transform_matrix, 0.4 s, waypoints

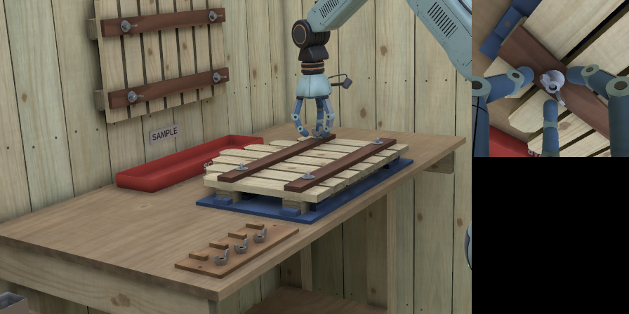R 467 -217 86, -3 0 -100, -12 99 1, 41, tips 0 -29 146, 25 14 147, -24 14 146. Base. Camera -211 1445 467, 47 -85 -24, -88 -47 -6
matrix: -0.993 -0.119 -0.027 0.467 -0.119 0.993 0.003 -0.217 0.026 0.006 -1.000 0.086; gripper: 0.041; thumb: 0.000 -0.029 0.146; index: 0.025 0.014 0.147; middle: -0.024 0.014 0.146
base: 0.000 0.000 0.000

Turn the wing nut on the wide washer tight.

matrix: -0.993 -0.119 -0.026 0.453 -0.119 0.993 0.003 -0.202 0.026 0.006 -1.000 0.091; gripper: 0.046; thumb: 0.000 -0.031 0.146; index: 0.027 0.015 0.147; middle: -0.027 0.015 0.146
